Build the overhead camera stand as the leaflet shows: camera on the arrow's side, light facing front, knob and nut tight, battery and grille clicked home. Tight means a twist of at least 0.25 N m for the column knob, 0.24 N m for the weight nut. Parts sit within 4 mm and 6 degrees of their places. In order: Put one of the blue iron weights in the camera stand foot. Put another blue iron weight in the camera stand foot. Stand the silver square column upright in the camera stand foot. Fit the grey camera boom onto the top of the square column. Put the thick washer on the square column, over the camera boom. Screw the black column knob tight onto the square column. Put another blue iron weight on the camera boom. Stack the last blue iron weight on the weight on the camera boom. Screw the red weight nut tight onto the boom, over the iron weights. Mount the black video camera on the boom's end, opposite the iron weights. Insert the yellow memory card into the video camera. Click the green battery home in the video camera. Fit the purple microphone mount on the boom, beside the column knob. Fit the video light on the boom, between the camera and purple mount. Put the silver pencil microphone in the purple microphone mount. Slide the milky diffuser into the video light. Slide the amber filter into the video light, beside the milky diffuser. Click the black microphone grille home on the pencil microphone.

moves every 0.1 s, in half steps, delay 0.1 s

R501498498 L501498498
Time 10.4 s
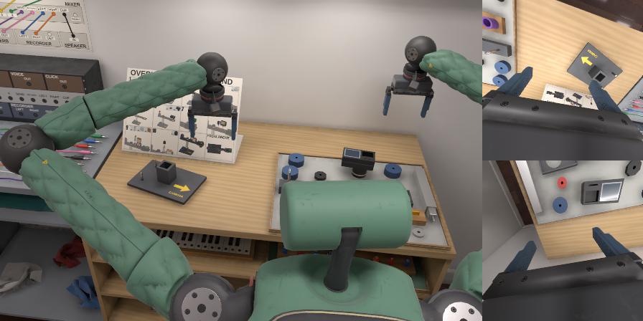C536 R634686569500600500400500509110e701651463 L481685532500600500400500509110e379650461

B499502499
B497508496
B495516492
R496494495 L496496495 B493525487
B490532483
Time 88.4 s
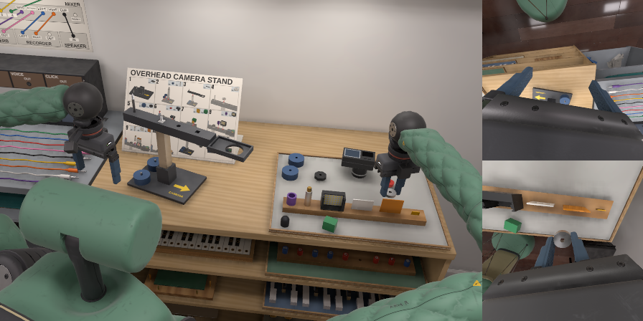C536 R605706496501600500598499520032e619649369 L409685484500600500411500545110e287660493

R403450525499496502500e476466551
R400454526e474466552
R399456528502498501500e471466555
R400458526502498501500e470468557
R397460526500496500500e468466560
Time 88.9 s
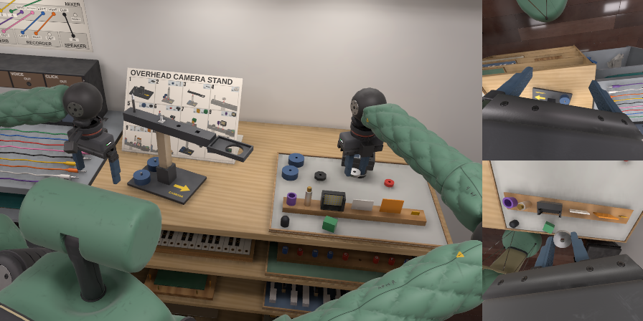C536 R579694503500600500597500522032e613639379 L409685485500600500411500545110e287660493

R397462526e464466563
R396462528500498500500e462468563
R397464526502498501500e459470564
R398466525502496501500e459472564
R396468525e455472566
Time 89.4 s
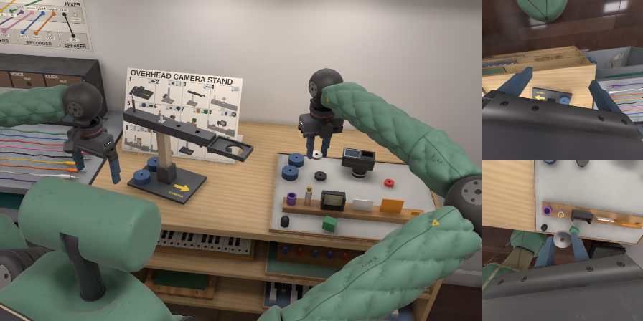C536 R552685511500600500597500525032e603629393 L409685485500600500411500545110e287660493

R397470526500498500500e451474568
R396470528500496500500e447474568
R396472528e444476569
R394472527e442478567
R394474527502498501500e439480568
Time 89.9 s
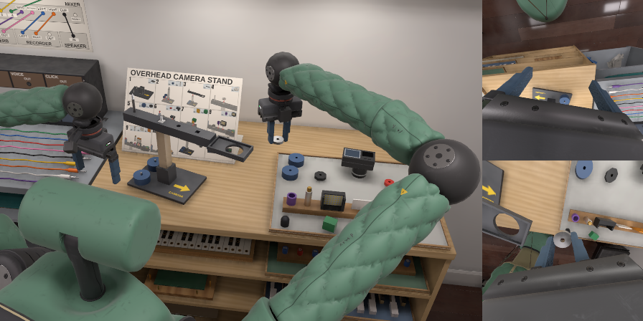C536 R525678519501600500596499528032e591621408 L409685485500600500411500545110e287660493

R394474527502496501500e437482569
R397476526e435484568
R394478527e429484569
R396480525500498500500e429488566
R393480526502496501500e423490567
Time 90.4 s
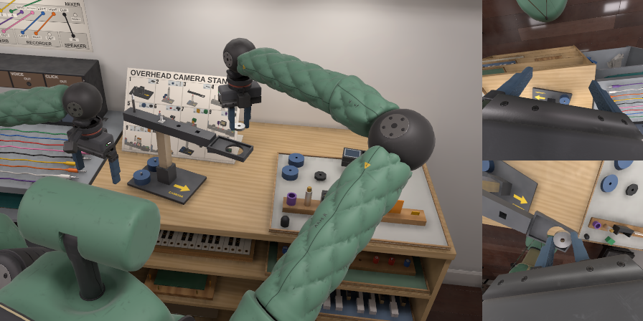C536 R498672527500600500596500529032e575614423 L409685485500600500411500545110e288659493

R394482527502496501500e423494564
R396484528e418496564
R394486527500498500500e416498564
R394488527e412502562
R394490527502498501500e413506561
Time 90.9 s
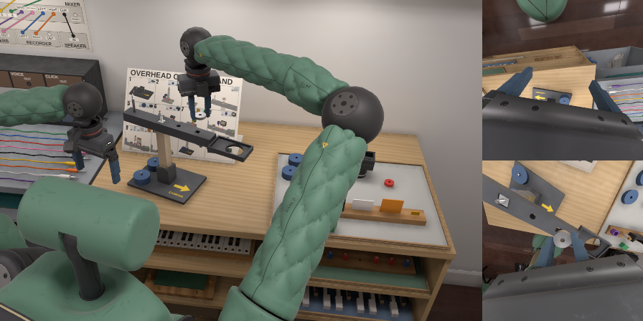C536 R470669535501600500595499532032e554611437 L409685485500600500411500545110e288659493

R397496526e413510558
R398500525502498501500e411512557
R419510519e426518548
R445516512e449520538
R472516506e470518528
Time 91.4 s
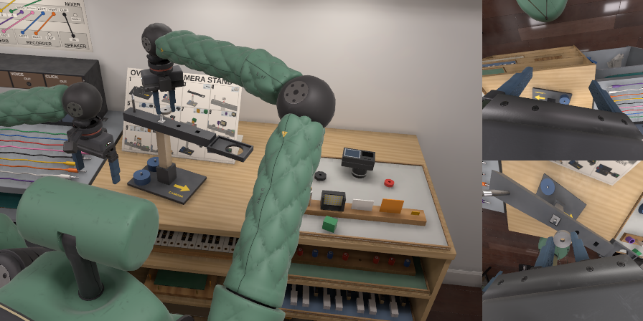C536 R445670541500600500594499533032e534611448 L409685485500600500411500545110e288659493

R493506500e484514518
Re490510512
hold
hold
hold
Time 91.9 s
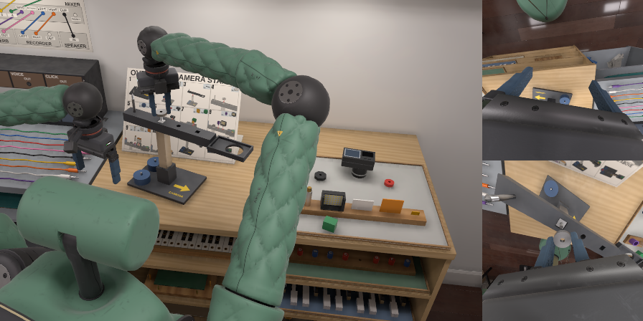C536 R443672542500600501594500533032e531612450 L409685484500600500411500545110e288659493

hold
R503498495
hold
hold
hold
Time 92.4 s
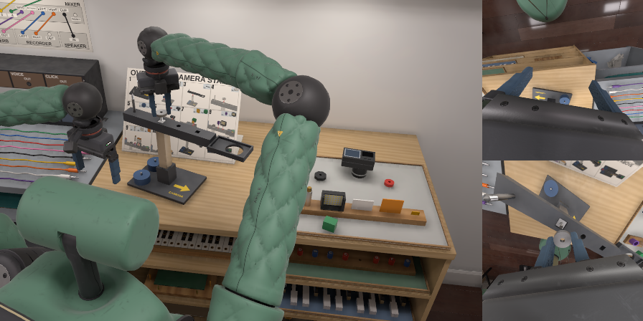C536 R443672542500600501594500533032e532612450 L409685485500600500411500545110e288659493

hold
R498500511
R495504523
R494510520
R495514511
R499512502
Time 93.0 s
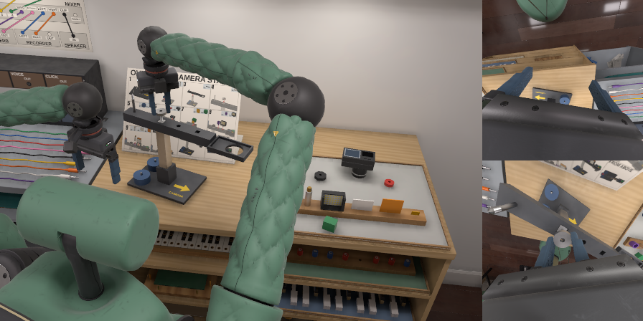C536 R442674546500600500594500533032e529614453 L409685485500600500411500545110e288659493

R501510498
R502508497
R500508496
R500504496
hold
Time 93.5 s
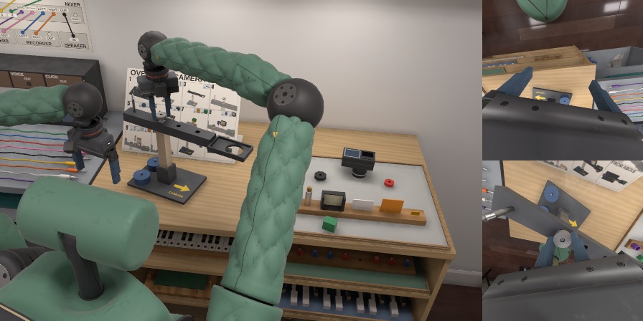C536 R442677546500600501594500533032e529615454 L409685485500600500411500545110e288659493

hold
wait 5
R500504496
R500510496
R502512497
R502508497
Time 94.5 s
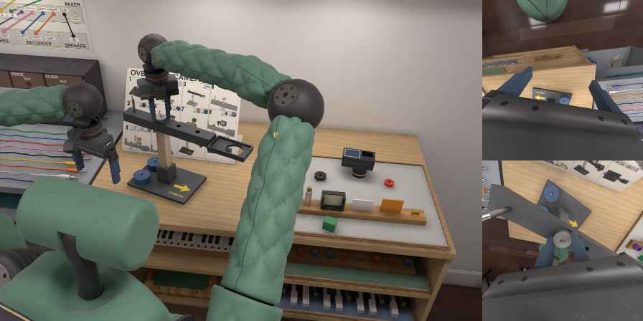C536 R442679546500600501594500533032e530616454 L409685485500600500411500545110e288659493

R501504498
hold
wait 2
R500500496500500500512
hold
hold
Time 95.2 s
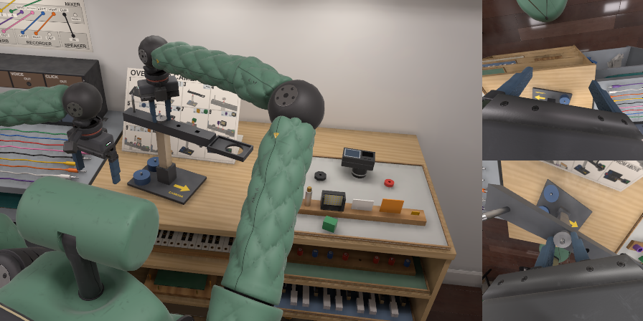C536 R442680546500600501594500533032e530616454 L409685485500600500411500545110e288659493

hold
R502488497
R504472498500498500500
R523456498500492500500
R553448499500488500500
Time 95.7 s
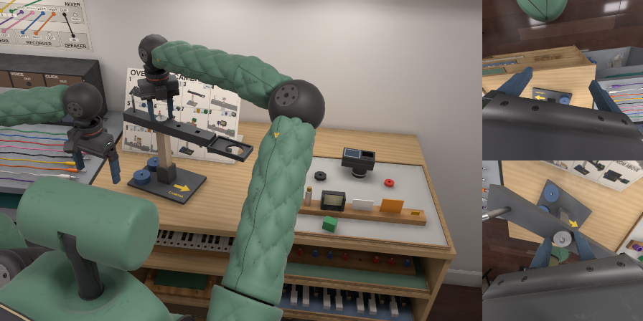C536 R442678546500600500594500533044e530616454 L409685485500600500411500545110e288659493

R585458500500484500500e541504488
R603478502500480500500
R609496501500478500500
R608508503500478500500
R608512503500476500500
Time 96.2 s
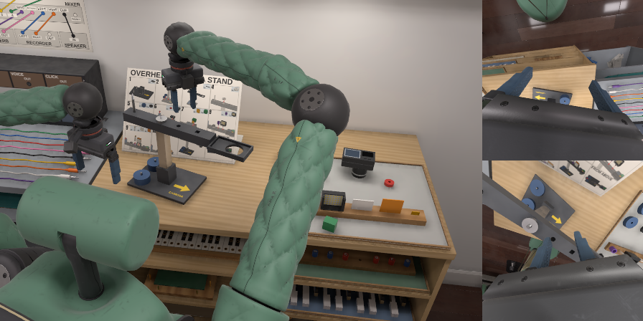C536 R462671547499600500588500547044e544616449 L409685484500600500411500545110e288658493

R608518503500476500500e559534490
R608520503501476498500
R607524500501474498500
R604528501500474500500
R606532502500474500500
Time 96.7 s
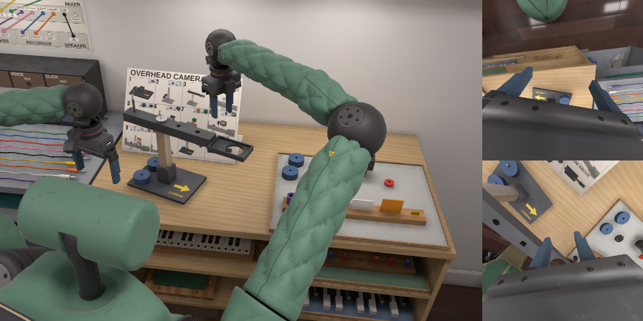C536 R490676549500600501576500566044e562623443 L409685484500600500411500545110e288659493

R605534503498474499500
R602534501498474499500e543540492
R603536502500474500500e543540489
R602538501501474498500
R600542503501474498500
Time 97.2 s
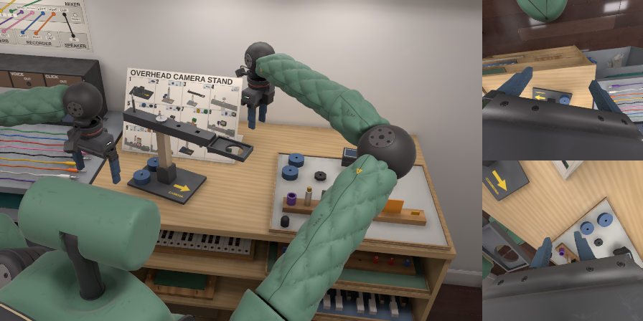C536 R517686550499600500558501581044e577633437 L409685485500600500411500545110e288659493

R599544502500476500500
R599548502500476500500
R595552500500476500500
R594554501500476500500e529546495
R593556503500476500500e525546497
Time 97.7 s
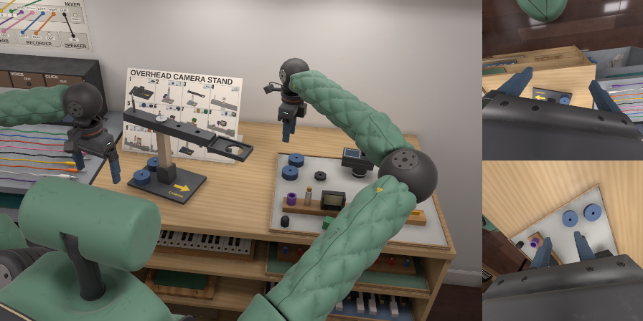C536 R542698551500600500538500592044e588645432 L409685485500600500411500545110e287659493

R586560503501478498500e522548500
R585570500501480498500e523554501
R573572502500482500500e519552500
R562578500500486500500
R542570498501490498500
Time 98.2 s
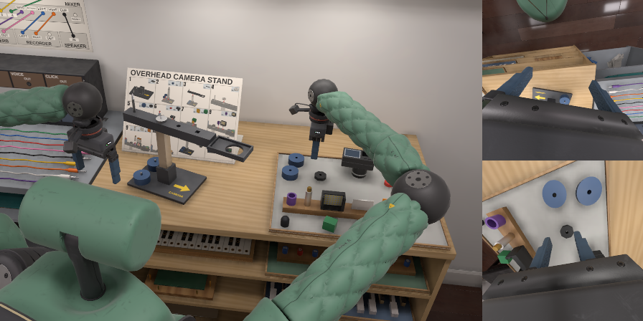C536 R564716552500600500520501598044e596655429 L409685485500600500411500545110e287659493

R523552498
R508532498
hold
hold
hold
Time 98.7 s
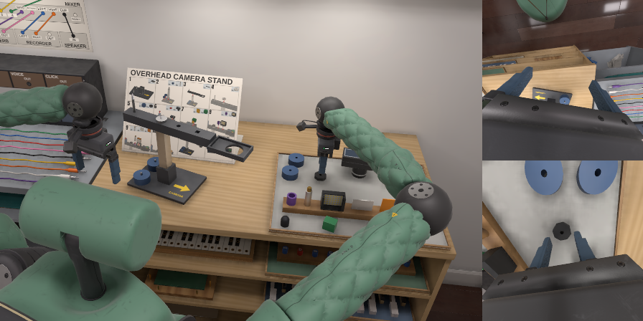C536 R570728553500600500515500599044e599662429 L409685485500600500411500545110e287660493

R500512496500500500513
R502526494500498500500
R502536494
R500534496502498501500
R499530497
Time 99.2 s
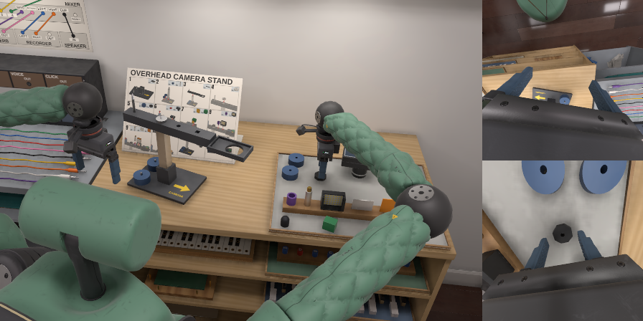C536 R570733552500600500514500599057e599664429 L409685485500600500411500545110e287660493

R502520497
R501508498
hold
R499498497
hold
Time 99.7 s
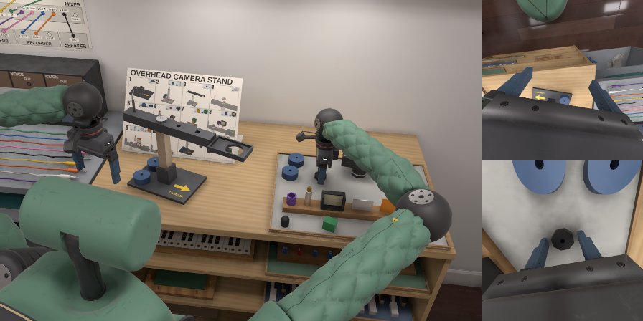C536 R570738552500600500514500599057e600667429 L409685485500600500411500545110e287660493

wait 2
R501496498500500500460
R501496498500500500460
R499496497500500500460
R500498496500500500460
R500498496500500500490
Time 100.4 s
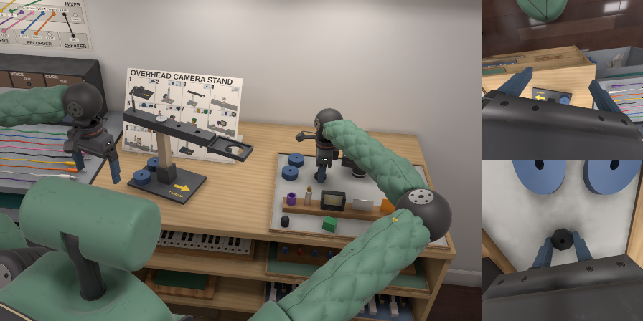C536 R570738552500600500514500599038e600667429 L409685485500600500411500545110e287660493

R502498497500500500490
R501494498500500500490
R501486498e491498511
R497470498500494500500e488488511
R489450498500488500500
R473432497500480500500
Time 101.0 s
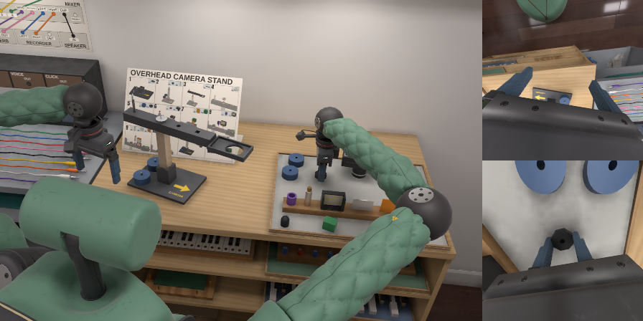C536 R570736552500600500513500599038e599665429 L409685485500600500411500545110e287660493

R452420497500472500500
R433414497500466500500
R423418498500464500500
R416426498499462502500
R415430500499462502500e462474533
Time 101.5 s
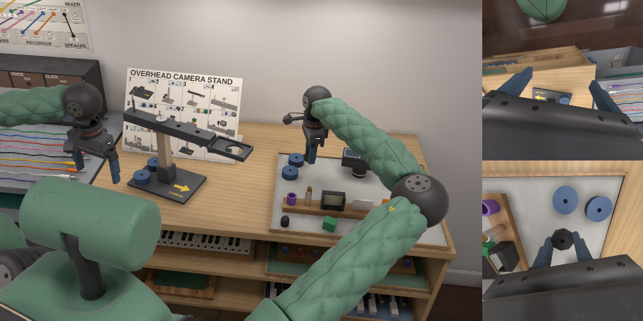C536 R557717552500600500487500599038e595657431 L409685485500600500411500545110e287660493

R413436499500462500500e460476536
R413440499500462500500e459476533
R414444497500462500500
R415448495500462500500
R414450497500462500500
